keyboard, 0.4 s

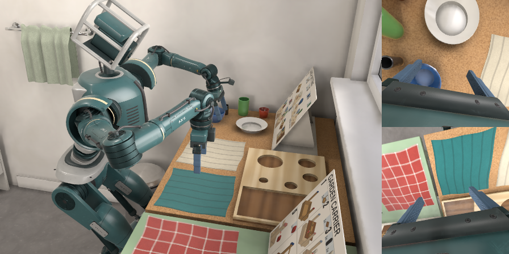R 32 666 1100, 0 100 0, 18 0 98, 110. L 152 786 1732, 31 94 -10, -29 -1 -96, 110. Base. Camera 1616, 0 45 90, 100 0 0

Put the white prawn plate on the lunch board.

B 74 45 -6.3
